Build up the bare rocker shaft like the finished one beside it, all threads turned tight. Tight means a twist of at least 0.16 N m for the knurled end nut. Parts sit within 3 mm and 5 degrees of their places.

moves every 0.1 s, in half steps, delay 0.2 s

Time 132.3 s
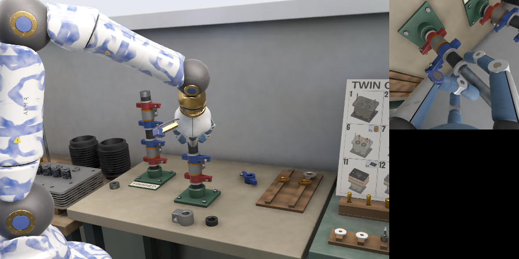C516 R493583491494577564505437577039t500529602i526512648m479514647e428502423

Ri504502500m497502499
Rm497502499
Ri504502500m497502500
Ri502503499m495502500
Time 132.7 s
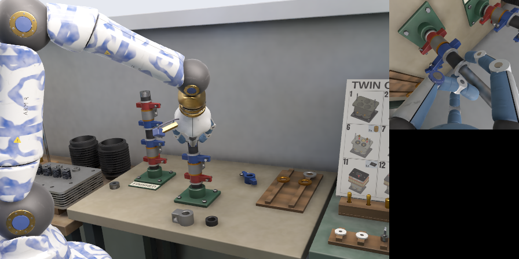C516 R493583491494577564505437577043t500529602i528514648m476516646e428502423

Rm494502501
hold
Ri500502499
Rm498500500
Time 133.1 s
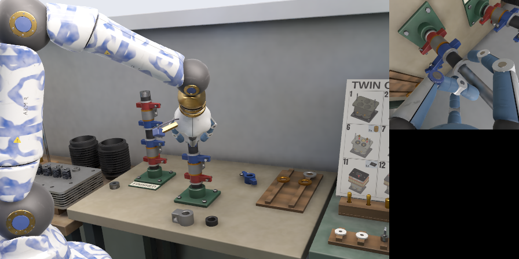C516 R493583491494577564505437577049t500529602i531516647m472518646e428502423

hold
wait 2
R508492480504494498500
R519486460506488499500
R535486457509488500500
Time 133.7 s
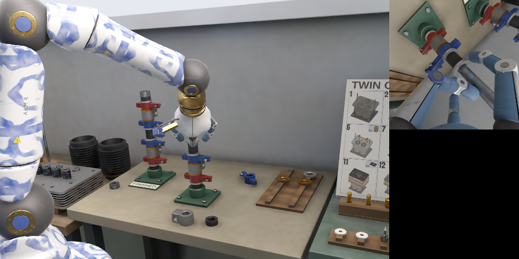C516 R493582491494577564505436577051t500529602i531518647m469518647e428502423

R549492468508488498500
R559506485505490497500
R564520505504494498500
R567538528503498496500
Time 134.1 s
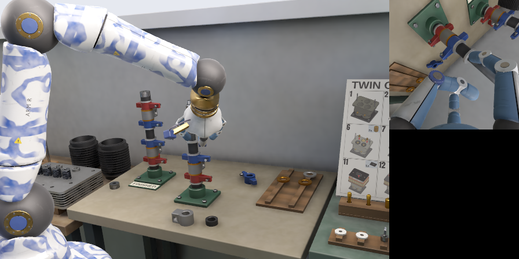C516 R501580483489573567497432574051t500529602i531518647m469518647e437504423

R566552546500500496500
R562562559499502494500
R556568566497504495500
R550570567497504495500
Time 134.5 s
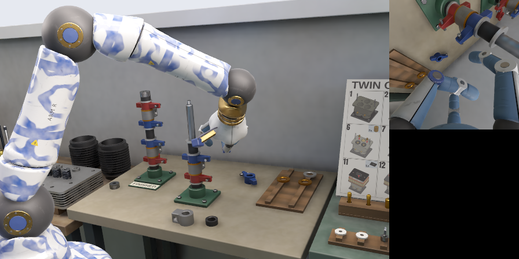C516 R515589490489573567494432573051t500529602i531518647m469518647e452511428

R545572567497504495500
R541570562
R536564556498504496500
R528550544
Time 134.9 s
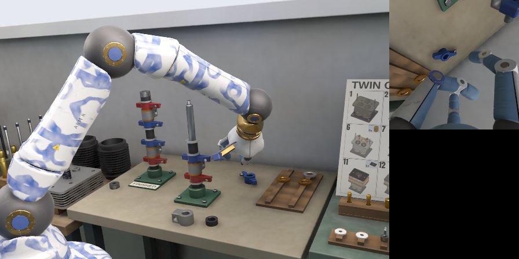C516 R525604503492575566493434574051t500529602i531518647m469518647e465521436

R518534529
R510516515499502498500
hold
hold
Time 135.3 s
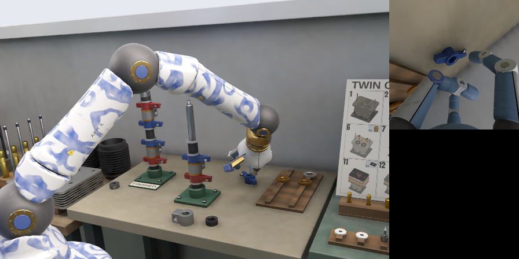C516 R531613511493575565494434575051t500529602i531518647m469518647e471528441

hold
R500500500
hold
R500510500
R498530501
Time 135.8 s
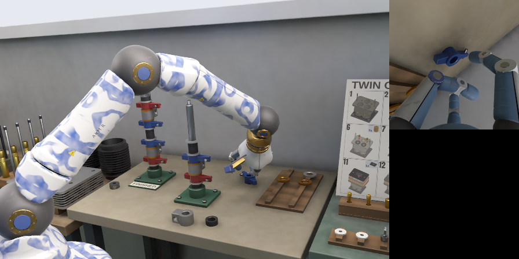C516 R531614512494576565494435575051t500529602i531518647m469518647e470528441

R498540501
R497532499e508510507
R499518498e502506508
R500508500
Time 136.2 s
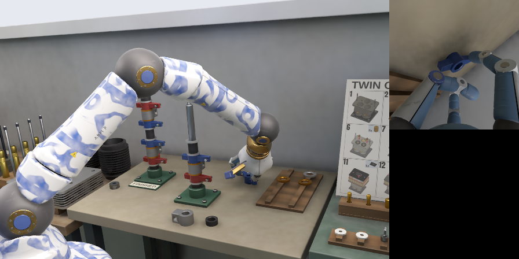C516 R531620512494576565494435575051t500529602i531518647m469518647e472530442

hold
hold
hold
Ri496497502m505497502
hold
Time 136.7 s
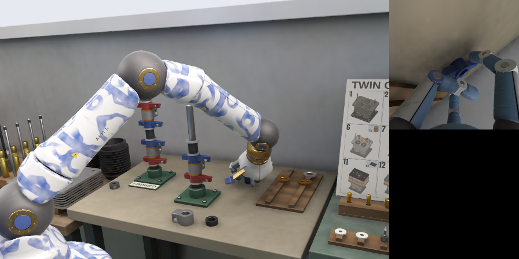C516 R531621512494576565494435575051t500529602i531518647m469518647e473531442

Ri496497502
Ri493496500m507496500
Ri492496499m507496499
Ri492496499m508496499
